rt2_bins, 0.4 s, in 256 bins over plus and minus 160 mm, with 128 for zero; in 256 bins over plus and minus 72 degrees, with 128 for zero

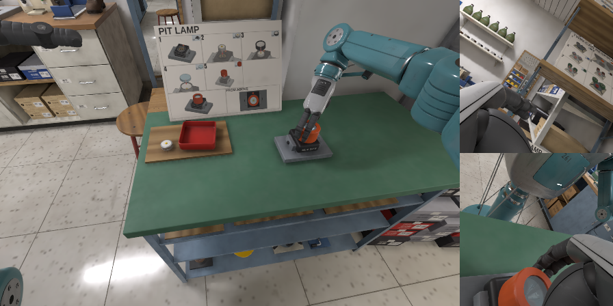R 563 -353 82, 0 -1 -100, -61 80 -1, 69, tips 15 4 125, 21 89 126, 4 89 125. L 514 104 401, 44 -90 -6, -86 -40 -31, 96, tips 15 12 123, 21 -106 124, 4 -106 125. Base. Camera 201 -20 453, 65 -18 -73, -27 -96 0

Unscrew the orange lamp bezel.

0 128 128 128 128 128 46 71 128 129 128 128 128 128 128 128 128 128 128 128 128 128 128 0 128 128 128 128 128 128 128 128 128 128 128 128
